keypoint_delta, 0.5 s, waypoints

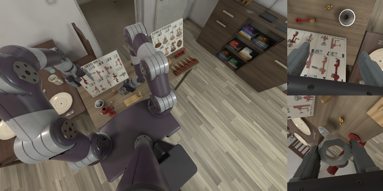R -172 722 318, -70 70 -16, 71 64 -29, 58. L -392 557 312, 0 100 0, -83 0 -56, 94. Base. Camera 916, 0 93 36, 100 0 0

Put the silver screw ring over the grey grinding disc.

R503541481494420425433444499 L499500500 B501500500
